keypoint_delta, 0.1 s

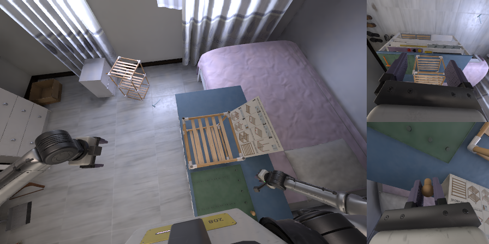R 495 871 -51, 0 100 0, -68 0 73, 23. L -348 520 62, 5 100 1, -3 -1 100, 84. Base. Camera 1064, 0 93 36, 100 0 0

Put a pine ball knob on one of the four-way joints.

R494476560486500519514500481 L500500500
